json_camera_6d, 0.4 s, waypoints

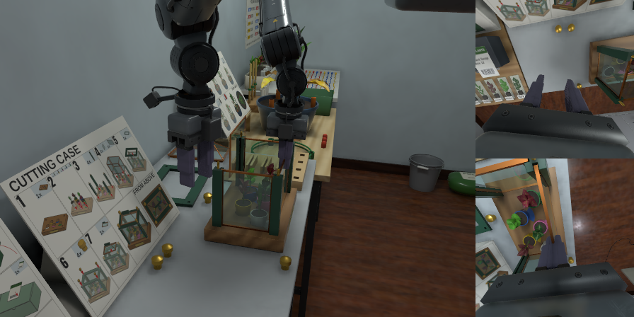R 118 10 1051, -3 92 38, 97 12 -21, 3. L -77 30 778, -2 92 38, 55 -31 77, 42. Base. Camera 571, 3 -92 -38
{"right": {"position": [0.118, 0.010, 1.051], "rotation": [0.236, -0.363, 0.901, 0.971, 0.116, -0.208], "gripper": 0.003}, "left": {"position": [-0.077, 0.030, 0.778], "rotation": [-0.833, -0.228, 0.505, 0.553, -0.305, 0.775], "gripper": 0.042}, "base": [0.000, 0.000, 0.000]}

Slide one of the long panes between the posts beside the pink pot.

{"right": {"position": [0.118, 0.011, 1.052], "rotation": [0.236, -0.363, 0.901, 0.971, 0.116, -0.208], "gripper": 0.025}, "left": {"position": [-0.077, 0.030, 0.777], "rotation": [-0.833, -0.227, 0.505, 0.553, -0.305, 0.775], "gripper": 0.042}, "base": [0.000, 0.000, 0.000]}
